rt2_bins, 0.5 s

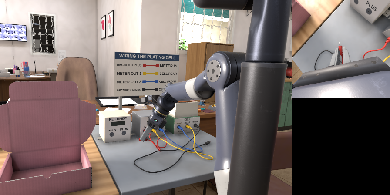R 531 70 71, 22 44 -87, 88 -48 -2, 11. Base. Camera -258 402 396, 90 -39 -18, -39 -92 3

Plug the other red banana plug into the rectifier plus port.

0 155 139 127 127 127 55 254 128 128 128
